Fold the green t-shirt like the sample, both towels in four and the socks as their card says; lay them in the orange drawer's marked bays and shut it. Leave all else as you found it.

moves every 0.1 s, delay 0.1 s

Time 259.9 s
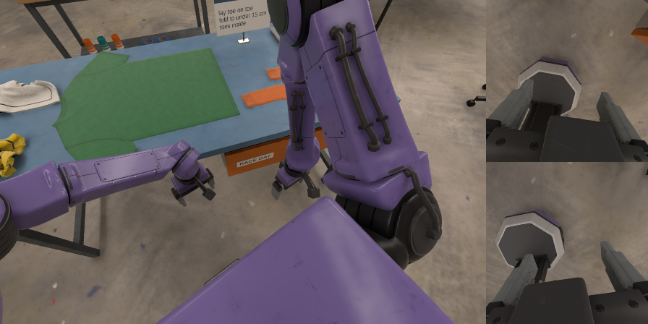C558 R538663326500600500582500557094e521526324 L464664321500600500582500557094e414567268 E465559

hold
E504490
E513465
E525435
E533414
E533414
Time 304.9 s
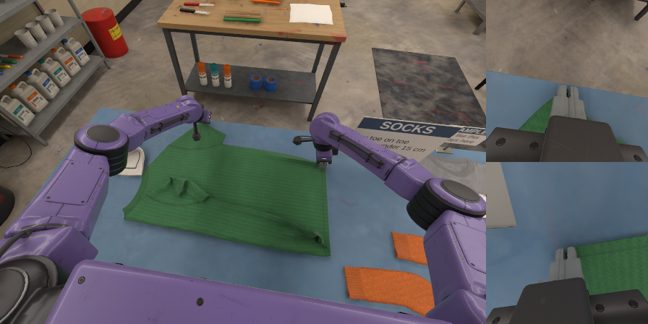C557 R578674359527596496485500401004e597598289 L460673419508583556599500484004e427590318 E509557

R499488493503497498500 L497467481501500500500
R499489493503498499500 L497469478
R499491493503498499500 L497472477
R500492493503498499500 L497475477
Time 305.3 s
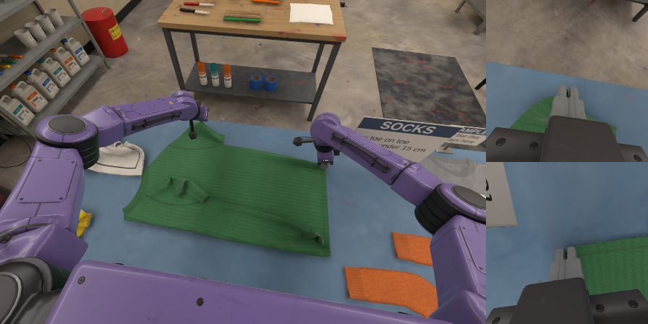C557 R578670357529596500488504401004e601598286 L459662413508582557599501484004e415581316 E509557

R499493493503498499500 L497477477
R500493493503498500500 L496477477
R499493493503498500500 L496478477500500500500
R499493493503497500500 L496478477e477490486
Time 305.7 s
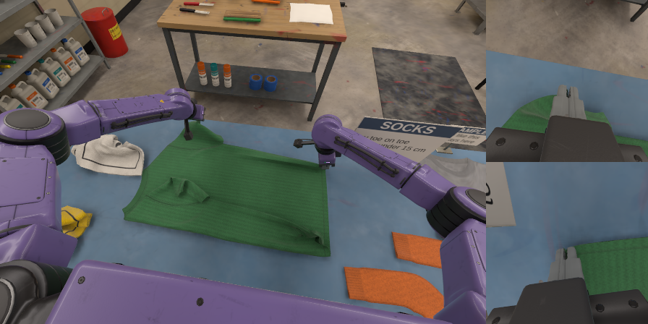C557 R577668355529596504490508401004e605596283 L457654404508582557599501484004e406574312 E509557

R499493492503497499500 L497479477
R499494492503498500500 L497479477
R499493492503498500500 L496479476
R499494492503498500500e508503491 L496479474500500500500
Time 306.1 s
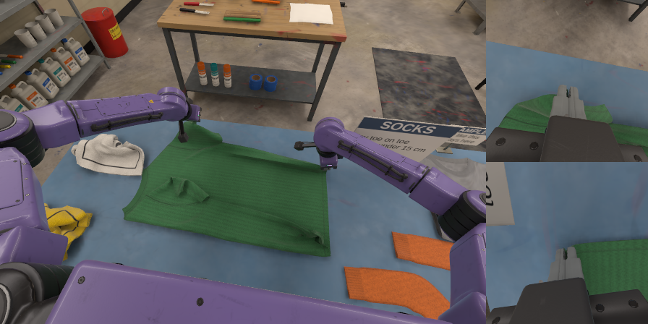C557 R577665352529595509493512401004e609595281 L456646396509582557599501484004e398571308 E509557

R499494492503498500500e508508488 L496479473
R497495491503497500500e505519485 L496480471
R498493491503497500500e503527480 L495481469500500500500
R499494489503498500500e502529478 L495482467
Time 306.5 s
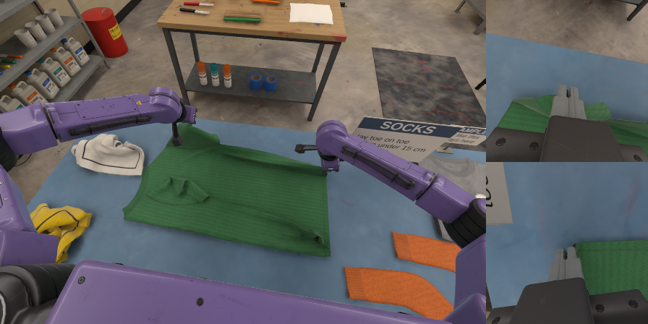C557 R576663350529595513496515401004e612597277 L454639387509581557599501484004e391568302 E509557

R500494489504498501500e503523479 L494483465
R500497488504498501500e505514482 L494490463500500500500
R499500488504498501500 L494501463
R499503489503498501500 L494510464501500500500
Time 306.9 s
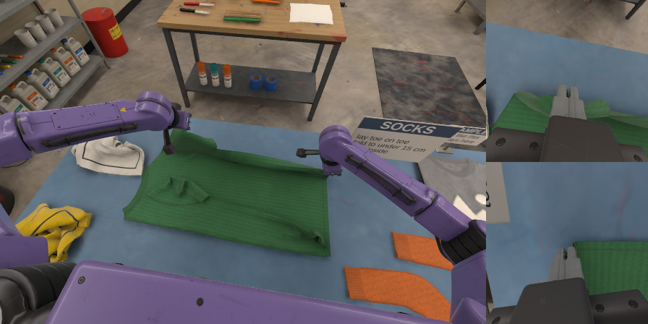C557 R576661346527594518498519402004e613606270 L452634375509581558599500484004e384567294 E509557

R498504490503498501500 L494515466
R499505490503497501500 L495517468
R498505490503497502500 L496517470
R499505491503497502500 L496518471
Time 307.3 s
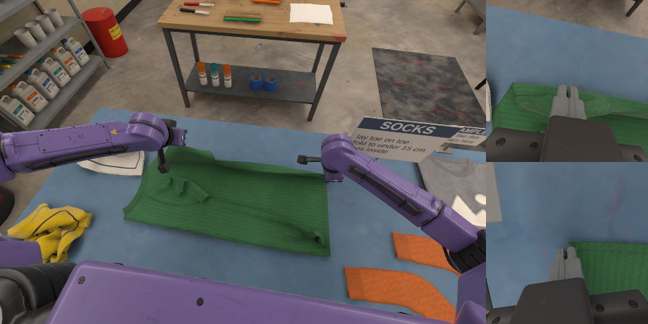C557 R575662342526594523500523403004e616606265 L450638363509580559599501484004e379569286 E509557

R499505492503497502500 L496518473
R499506492503498502500 L496518475
R498505493504498502500 L496518476
R499506493503498502500 L496518477
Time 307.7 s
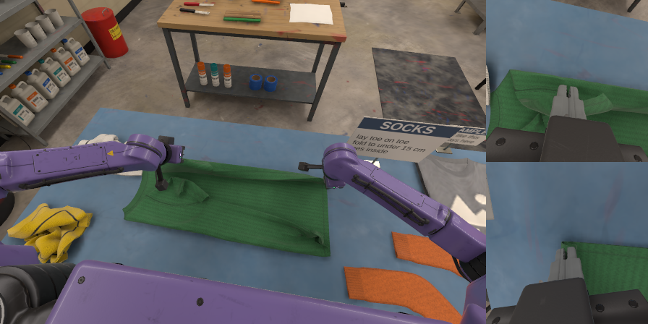C557 R575664339522594527503527404004e618606262 L449644354509581559599501484004e376572281 E509557

R499505493503497502500 L496518477
R500504494502498502500 L498514482
hold
R500501499
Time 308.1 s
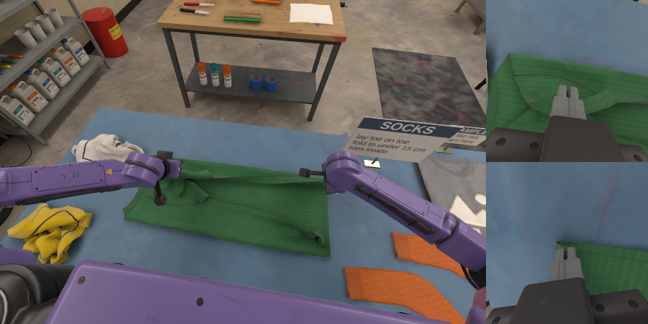C557 R575666337520593531505530405004e620606258 L447650346509581559599501484004e374574278 E509557

hold
hold
hold
L500500500501500500500
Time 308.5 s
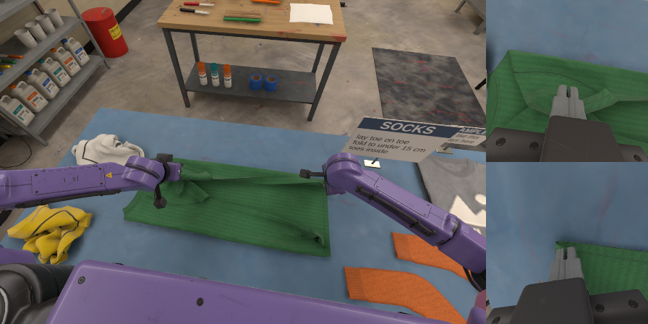C557 R575666336519593531505531405004e621606258 L447651345509581559599501484004e374574277 E509557

hold
hold
R499502498501499501500 L499505495
R498504495503497504500 L497513487499500500500
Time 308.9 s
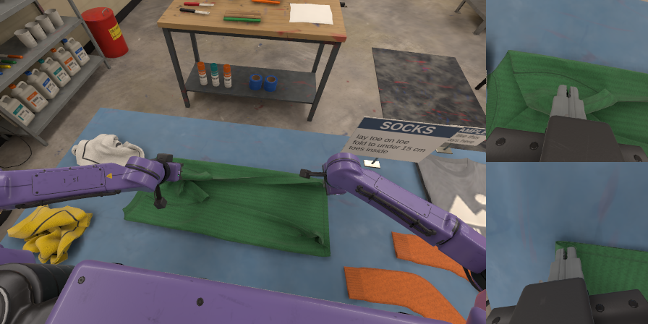C557 R575666336519593531505531405004e620606258 L447651345509580559599501484004e374574277 E509557

R498506492504495505500e508499483 L496520480
R498505491505495506500 L496523476498500500500
R498506491504496505500 L496523476
R498506493 L497522479
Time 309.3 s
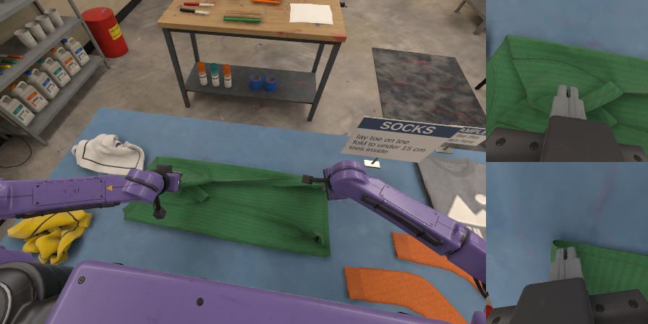C557 R574668334512592536508535407004e623605253 L446658339509581558599500484004e373575276 E509557

R499507493 L497521481
R498507493 L497520481
R499505494 L497515485
L498509490
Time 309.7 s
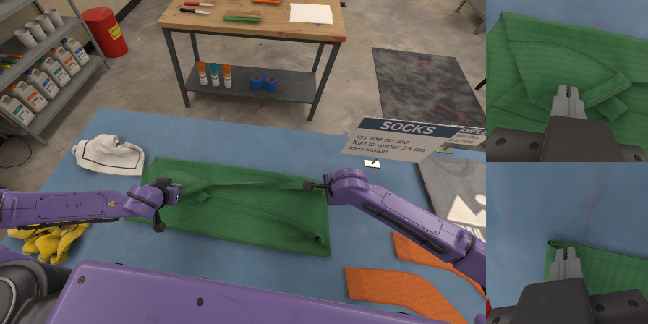C557 R573670331510592537508537407004e624605250 L445665331509581557599500484004e373577274 E509557

hold
L500501499
hold
hold
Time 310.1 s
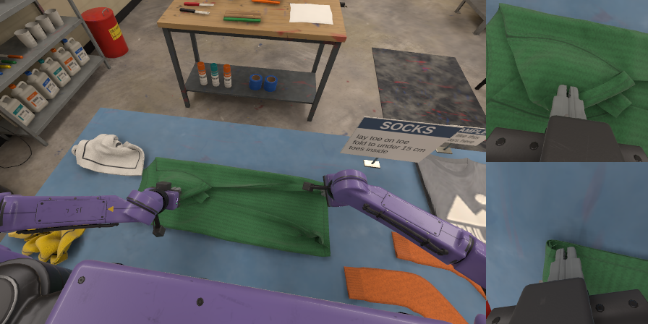C557 R573671331510592537508537407004e624605250 L445667330509581557599500484004e373577274 E509557

hold
hold
R500500500500500500510 L500500500500500500513
R500500500500500500507
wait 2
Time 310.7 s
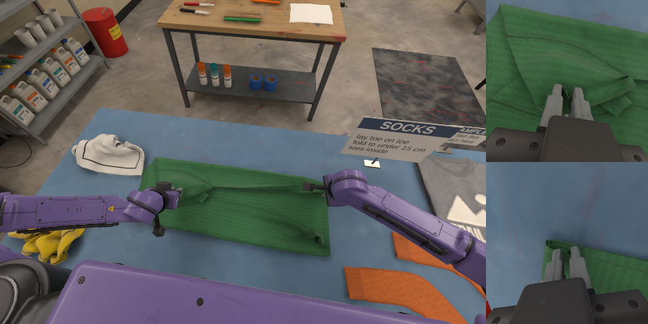C557 R573671331510592537508537407011e624605250 L445667330509581558599500484017e373577274 E509557

R500500500500500500497
hold
R500500500500500500514 L500500500500500500517
hold
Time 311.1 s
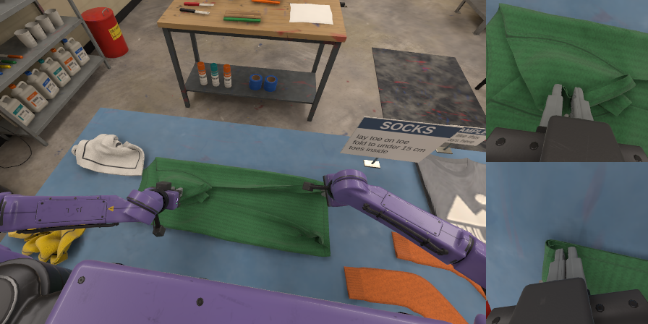C557 R573671331510592537508537407006e624605250 L445667330509581557599500484017e373577274 E509557

hold
hold
hold
hold
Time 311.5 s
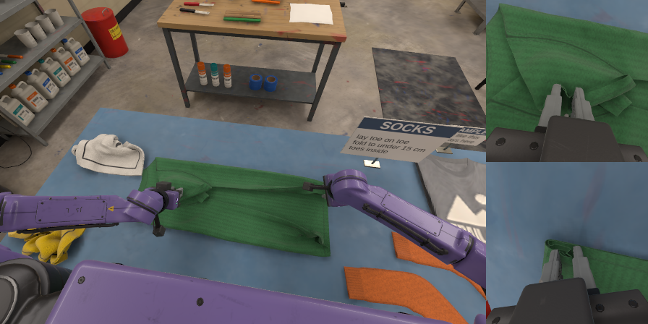C557 R573671331510592537508537407020e624605250 L445667330509581557599500484033e373577274 E509557

R500500500500500500510 L500500500500500500516
hold
hold
hold
